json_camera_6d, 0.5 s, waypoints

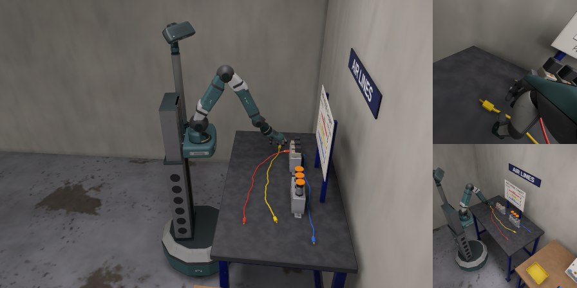R 389 7 2118, 14 67 73, 94 14 -31, 17, tips 16 25 107, 17 70 108, 7 43 74. Base. Camera 1190, -5 -85 -53
{"arm": {"position": [0.389, 0.007, 2.118], "rotation": [0.310, -0.733, 0.605, 0.940, 0.140, -0.312], "gripper": 0.017, "thumb": [0.016, 0.025, 0.107], "index": [0.017, 0.070, 0.108], "middle": [0.007, 0.043, 0.074]}, "base": [0.000, 0.000, 0.000]}

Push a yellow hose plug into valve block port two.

{"arm": {"position": [0.406, 0.030, 2.159], "rotation": [0.329, -0.769, 0.549, 0.929, 0.159, -0.333], "gripper": 0.017, "thumb": [0.017, 0.025, 0.107], "index": [0.017, 0.070, 0.108], "middle": [0.007, 0.043, 0.074]}, "base": [0.000, 0.000, 0.000]}
